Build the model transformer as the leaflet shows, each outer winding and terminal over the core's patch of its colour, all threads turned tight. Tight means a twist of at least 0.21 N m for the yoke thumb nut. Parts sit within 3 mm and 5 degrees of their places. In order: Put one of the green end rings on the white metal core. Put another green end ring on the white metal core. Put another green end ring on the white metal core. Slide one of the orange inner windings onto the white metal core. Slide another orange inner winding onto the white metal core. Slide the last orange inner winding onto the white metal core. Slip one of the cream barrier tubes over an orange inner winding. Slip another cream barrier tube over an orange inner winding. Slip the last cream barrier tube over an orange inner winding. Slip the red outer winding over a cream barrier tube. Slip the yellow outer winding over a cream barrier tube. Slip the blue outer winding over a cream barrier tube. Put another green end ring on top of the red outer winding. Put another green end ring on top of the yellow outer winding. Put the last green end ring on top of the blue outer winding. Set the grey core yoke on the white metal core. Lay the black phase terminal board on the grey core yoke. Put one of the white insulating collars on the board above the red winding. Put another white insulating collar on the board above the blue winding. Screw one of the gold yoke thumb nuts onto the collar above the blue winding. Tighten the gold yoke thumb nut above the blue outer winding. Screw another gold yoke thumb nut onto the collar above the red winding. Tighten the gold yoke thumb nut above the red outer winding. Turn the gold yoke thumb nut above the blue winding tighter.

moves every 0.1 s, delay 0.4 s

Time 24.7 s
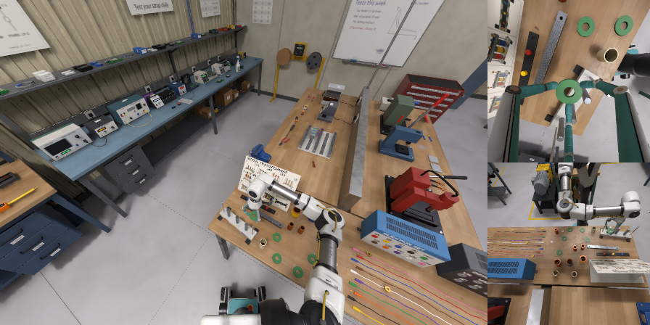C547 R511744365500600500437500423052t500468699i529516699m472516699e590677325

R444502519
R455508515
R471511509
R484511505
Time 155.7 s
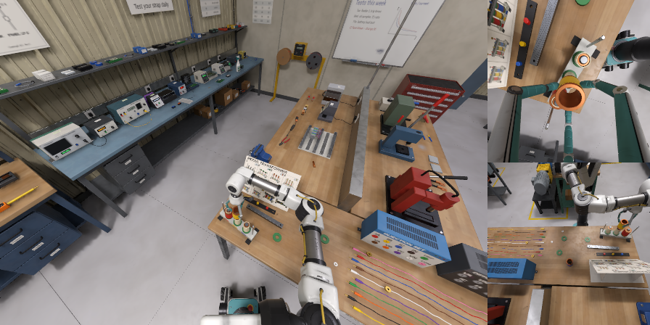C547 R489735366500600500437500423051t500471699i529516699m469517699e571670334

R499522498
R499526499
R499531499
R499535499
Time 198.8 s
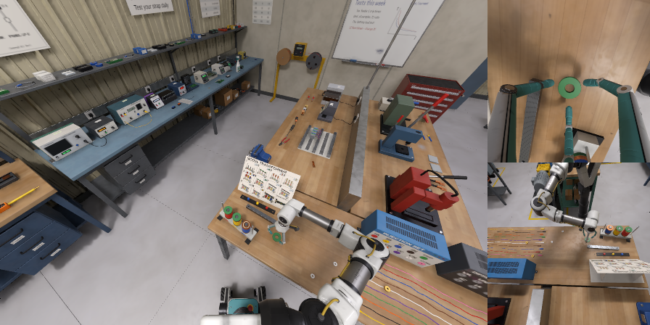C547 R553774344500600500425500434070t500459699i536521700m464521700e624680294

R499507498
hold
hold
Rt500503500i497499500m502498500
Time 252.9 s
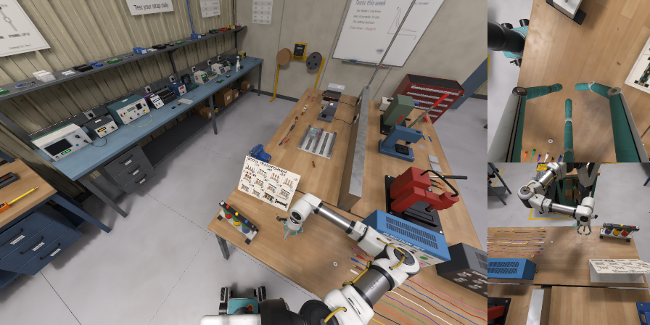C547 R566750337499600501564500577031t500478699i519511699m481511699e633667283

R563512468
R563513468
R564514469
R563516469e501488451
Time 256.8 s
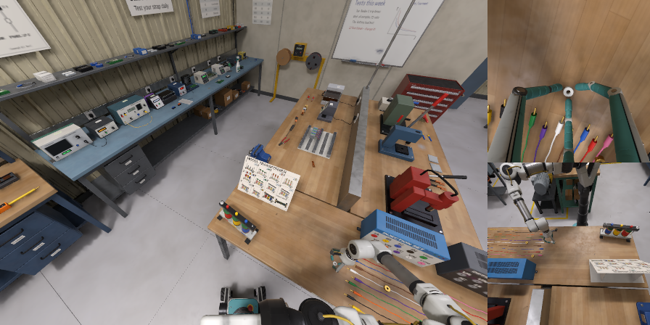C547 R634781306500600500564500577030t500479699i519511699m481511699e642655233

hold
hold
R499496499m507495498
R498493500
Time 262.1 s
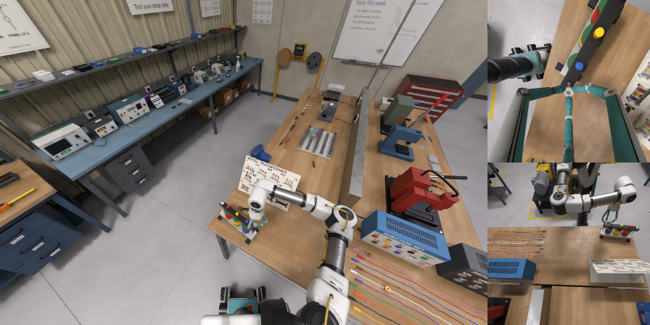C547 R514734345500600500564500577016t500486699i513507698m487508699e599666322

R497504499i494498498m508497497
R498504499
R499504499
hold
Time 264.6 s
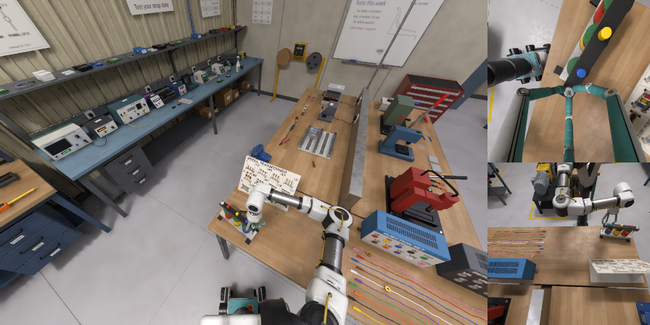C547 R512742346500600500564500577019t500485699i514508699m486509699e597670323

Rt500497500i504502500m496502500
Ri503502500
Ri502502500m497502500
hold
R500494499m499501500
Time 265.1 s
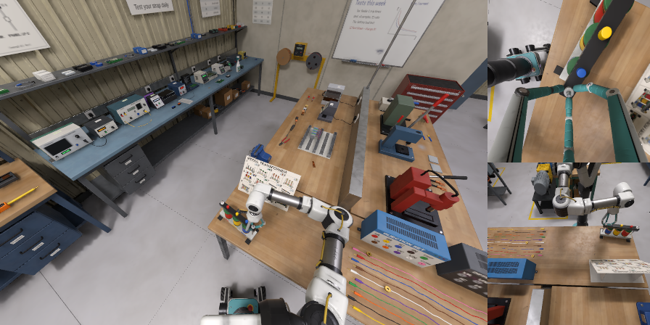C547 R512743346500600500564500577023t500482699i515509698m485509698e597670323

R502489498500501500500t500496500i504502501m496502501
R511483497t500494500i505502501
R522481495500503500500i503501501
R537485493500504500500
R550491491500505500500
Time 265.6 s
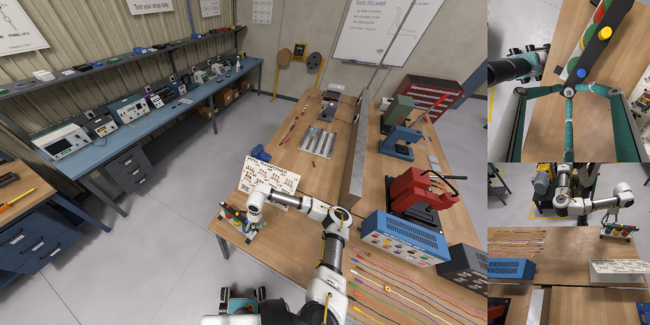C547 R512742346500600500564500577030t500480699i519512698m481512698e598670323

R560499489500506500500
R566504488500506500500e553495450
R569508488500507500500
R570510488500507499500
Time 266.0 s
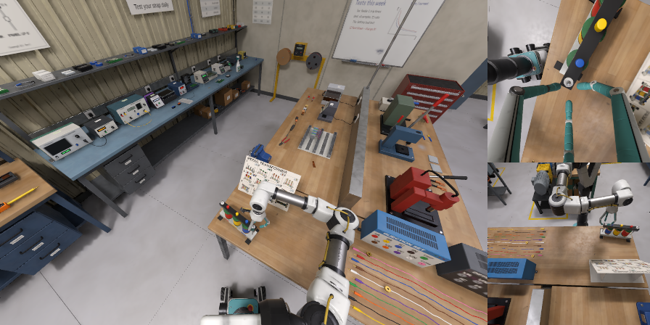C547 R518738345500600500566500575039t500474699i522513699m478513699e603668319

R570510487500507499500
R570511487500507499500
R570510487500507499500
R571510487500507500500
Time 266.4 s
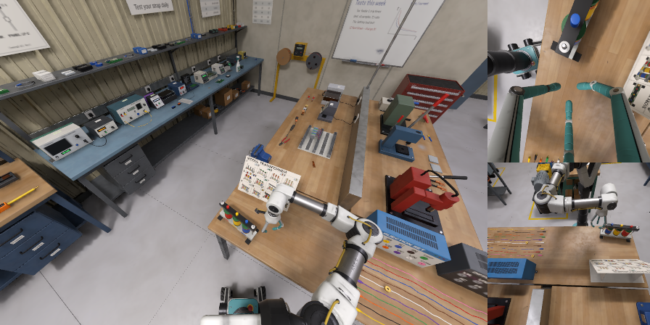C547 R538738342500600500571500571039t500474699i522513699m478513699e619666305

R571510488500506500500
R571511488500507500500
R570510488500507499500
R570510487500507499500
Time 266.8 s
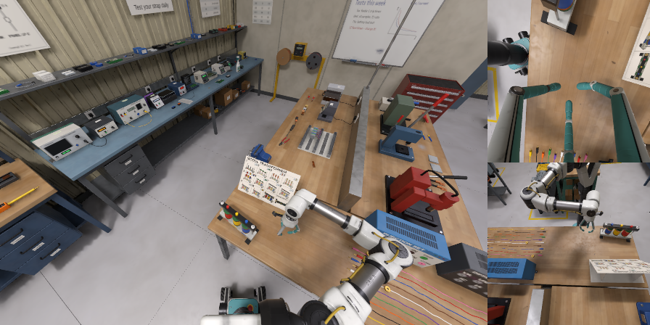C547 R562742338500600500576500565039t500474699i522513699m478513699e634665282

R570510488500507499500
R571510487500507499500
R571510488500507499500
R571510488500507499500
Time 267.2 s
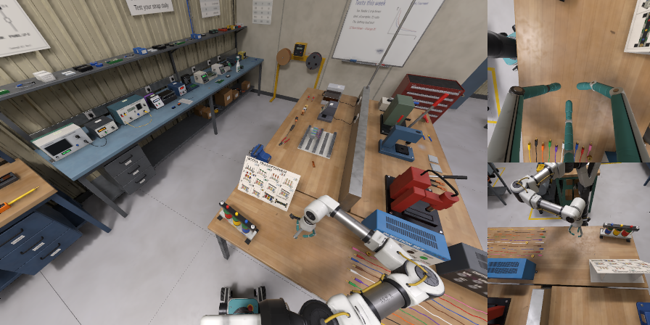C547 R582746335499600500580500559039t500474699i522513699m478513699e639663268

R571510488500506500500
R571510487500506500500
R571510487500507500500
R570510487500507499500e501497481
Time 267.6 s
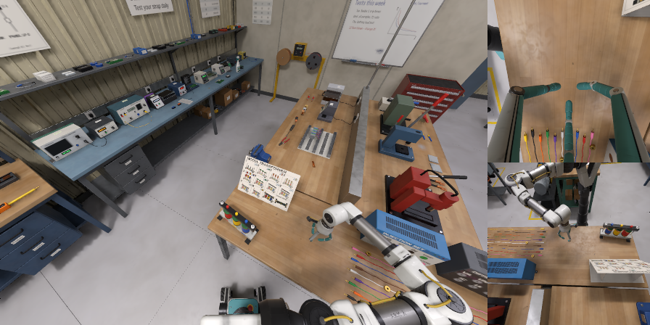C547 R604749332500600500585500553039t500474699i522513699m478513699e642660253

R571510488501507499500e501499485
R570510488501507499500e501500490
R571510488501507499500e500500495
R570511487500507499500e500501501
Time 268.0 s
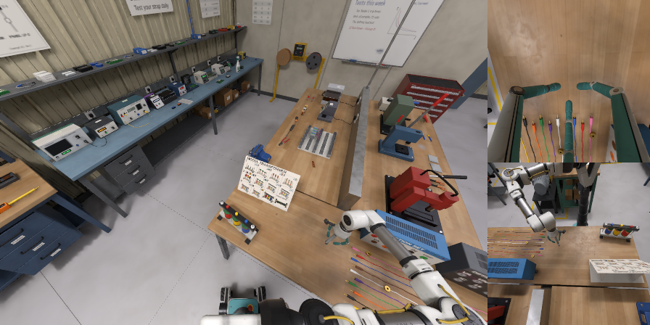C547 R626753329499600500588501547039t500474699i522513699m478513699e642658244

R570513488500507499500e500504507
R569515488500506499500e500506513
R567518488500506499500e500508518
R565521488501506499500e499511522
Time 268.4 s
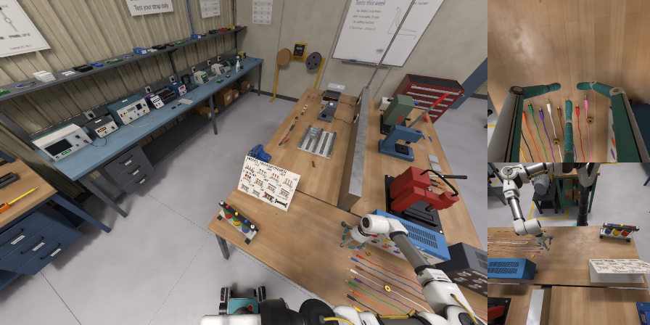C547 R649757325499600500592501540039t500474699i522513699m478513699e642657240

R557523489501506499500
R548522491501505499500
R533519493
R520513496
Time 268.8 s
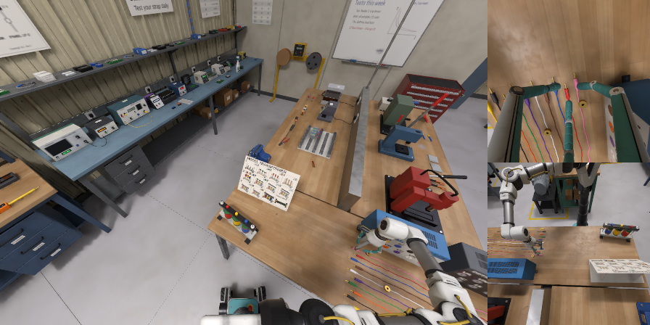C547 R671762322499600500594501534039t500474699i522513699m478513699e642658242

R509508497500501499500
hold
hold
hold
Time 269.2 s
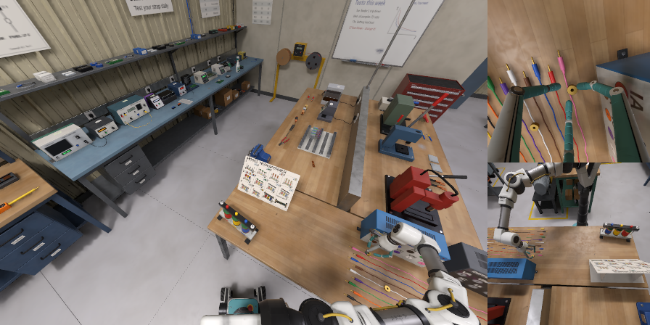C547 R687769319499600500596501528039t500474699i522513699m478513699e641662249

hold
hold
hold
R497497499
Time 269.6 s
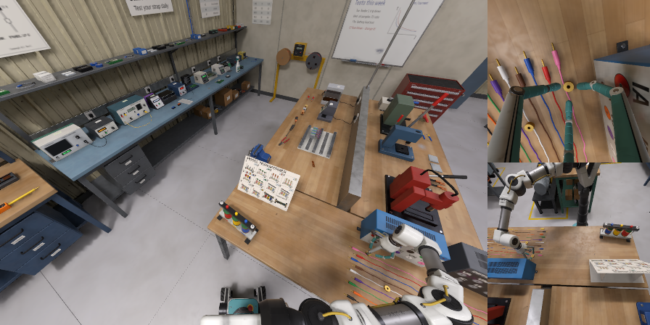C547 R690772319500600500596500527039t500474699i522513699m478513699e641663251

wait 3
R497501498
R497504498
R497510498
R498514499
R498517499
R498516499
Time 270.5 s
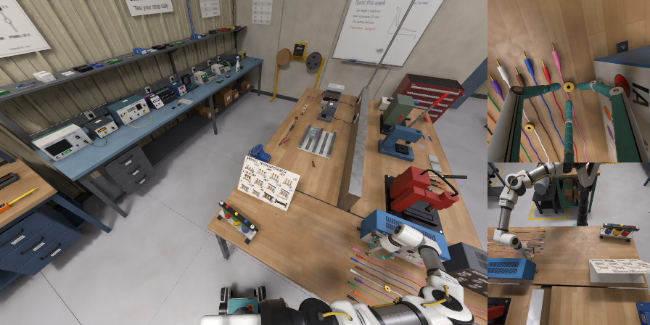C547 R690772319500600500596500527039t500474699i522513699m478513699e641663250

R498512498
R498507499
hold
hold
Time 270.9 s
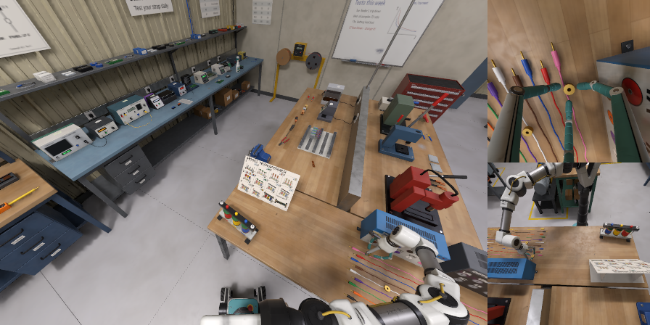C547 R690776319500600500596500527039t500474699i522513699m478513699e641664252

hold
Rt500502500i498499500m501499500
Rt500507500i493496500m506496500
Rt500511500i491494500m509494500
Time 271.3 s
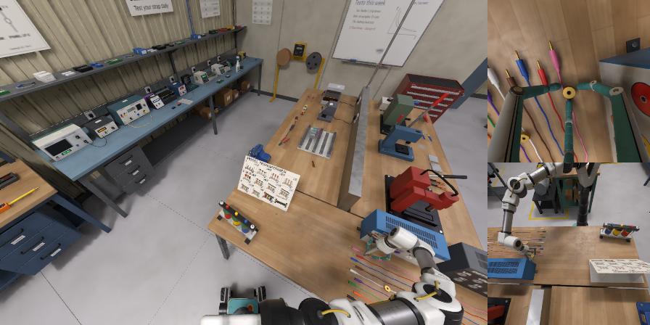C547 R690780319500600500596500527039t500474699i522513699m478513699e641665254

Rt500503500i496497499m504497499
Ri500499500m499500500
Rt500503499i495497498m505498499
Rt500509498i489494497m510495497
Rt500508498
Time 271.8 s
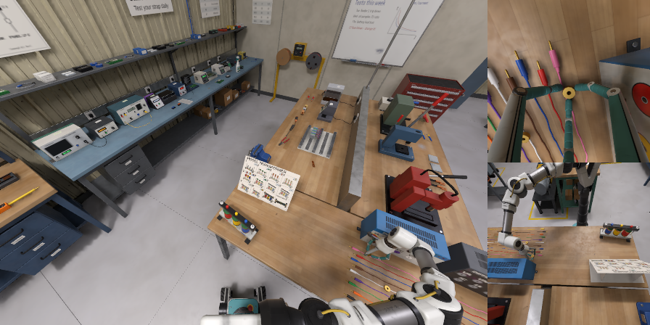C547 R690780319500600500596500527025t500481699i516510699m483510699e641665254

Rm509495497
hold
hold
R498495499
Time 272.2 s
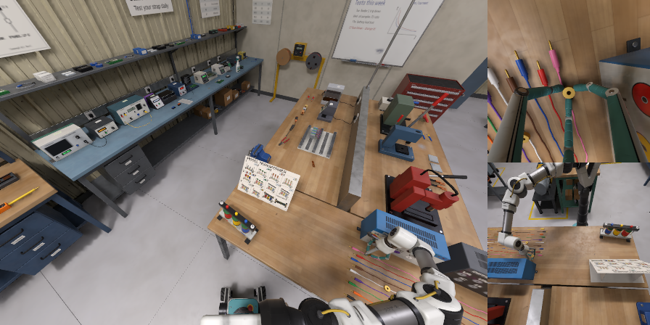C547 R690780319500600500596500527023t500482699i516509699m484509699e641665254

R496492499
R491484500500498500500
R483476501500495500500
R471467504500490500500
R459460506500486500500
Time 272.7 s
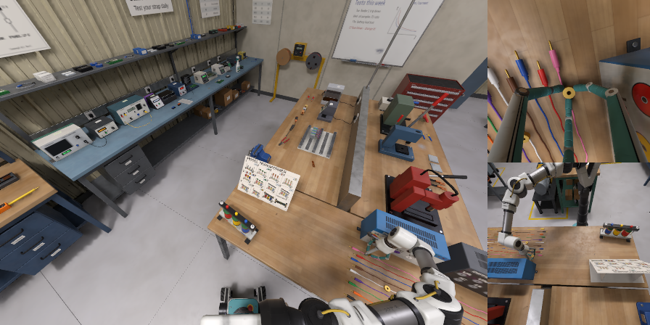C547 R690779319500600500596500527022t500483699i515509699m484509699e640665254

R448458508500483500500
R441460508500480500500
R436465509500479500500i490494496m510495497
R432470510500477500500t500507498i488493496m511495497
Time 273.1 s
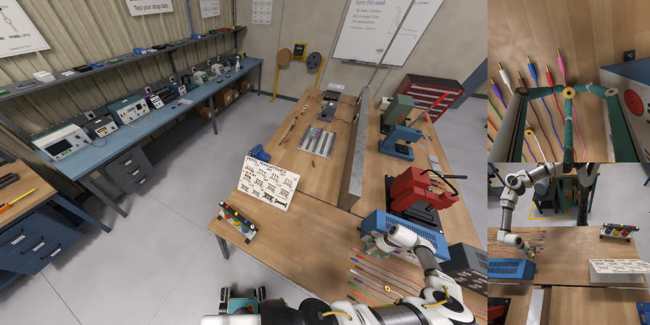C547 R684773320500600500594500533022t500483699i515509699m484509699e641662250

R429476511499476500500t500509497i487492495m513494496
R427480511499475501500i486492495e501502500
R426483512500475501500e501504505
R426484512500475501500e501504508
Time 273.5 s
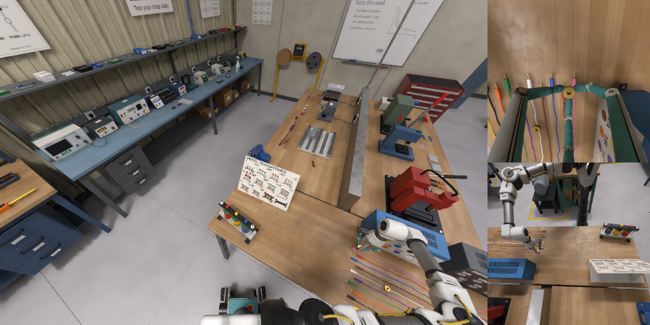C547 R666761323500600500585499552022t500483699i515509699m484509699e641658242

R426485512500475500500e500504514
R426485511500475500500e500504518
R426485511500475500500e499506522
R426485512500475501500
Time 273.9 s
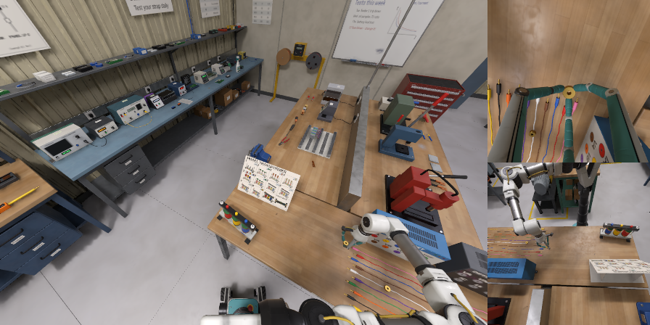C547 R644755327500600500568500573021t500483698i515509699m485509699e642657240

R426485511500475501500
R426485511500474501500
R425485511499474500500
R425485511499474500500e493507545
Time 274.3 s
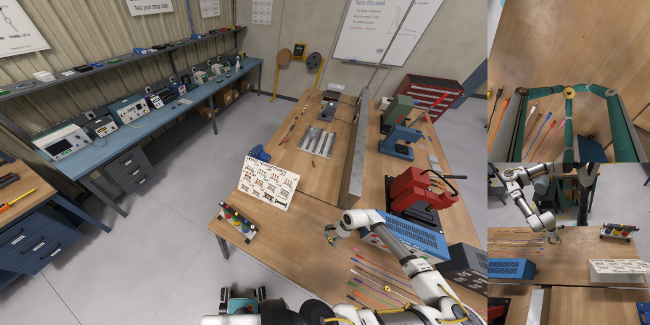C547 R619750331501600500543499590021t500483698i515509699m485509699e642659247

R425485512500475500500e489506549
R426485512500475501500e487506549
R426485511500475501500e482505554
R426485511500475501500
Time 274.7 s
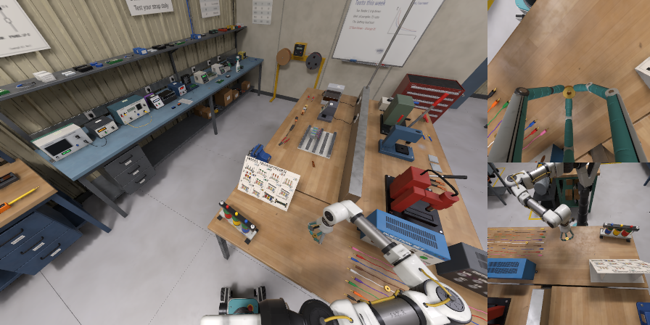C547 R599747335500600500519500598021t500483698i515509699m485509699e641661256

R426485511500475500500
R426485511500475500500
R426485511500475500500
R426485511500475500500
